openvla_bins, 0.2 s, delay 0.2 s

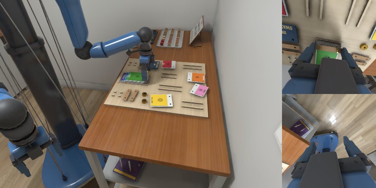R -317 219 599, 5 77 64, -75 45 -48, 94. L 31 -114 1030, 5 77 64, -22 63 -74, 89. Base. Camera 626, -5 -77 -64

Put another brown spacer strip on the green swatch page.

128 128 128 128 128 128 255 128 131 130 128 128 128 228 128 128 128
